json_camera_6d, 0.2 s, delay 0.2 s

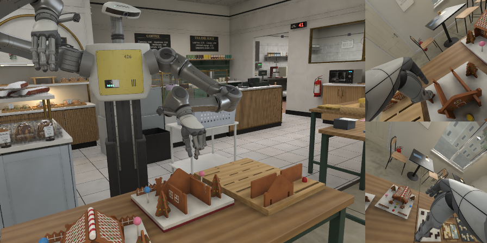R -389 -165 805, 4 98 19, 23 18 -96, 104, tips 9 -10 133, 25 112 135, 7 113 135, -11 113 131. L 39 122 988, 6 98 16, -56 -10 82, 10, tips 15 -32 135, 16 -69 136, 7 -47 80, -11 -43 71. Base. Camera 1298, -4 -98 -19
{"right": {"position": [-0.389, -0.165, 0.805], "rotation": [0.972, -0.078, 0.221, 0.232, 0.176, -0.957], "gripper": 0.104, "thumb": [0.009, -0.010, 0.133], "index": [0.025, 0.112, 0.135], "middle": [0.007, 0.113, 0.135], "ring": [-0.011, 0.113, 0.131]}, "left": {"position": [0.039, 0.122, 0.988], "rotation": [-0.827, 0.144, -0.544, -0.559, -0.101, 0.823], "gripper": 0.010, "thumb": [0.015, -0.032, 0.135], "index": [0.016, -0.069, 0.136], "middle": [0.007, -0.047, 0.080], "ring": [-0.011, -0.043, 0.071]}, "base": [0.000, 0.000, 0.000]}

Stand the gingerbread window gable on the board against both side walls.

{"right": {"position": [-0.388, -0.165, 0.805], "rotation": [0.972, -0.077, 0.222, 0.232, 0.176, -0.957], "gripper": 0.104, "thumb": [0.009, -0.010, 0.133], "index": [0.025, 0.112, 0.135], "middle": [0.007, 0.113, 0.135], "ring": [-0.011, 0.113, 0.131]}, "left": {"position": [0.151, 0.109, 0.970], "rotation": [-0.822, 0.144, -0.551, -0.566, -0.094, 0.819], "gripper": 0.010, "thumb": [0.015, -0.032, 0.135], "index": [0.016, -0.069, 0.135], "middle": [0.007, -0.047, 0.080], "ring": [-0.011, -0.043, 0.070]}, "base": [0.000, 0.000, 0.000]}
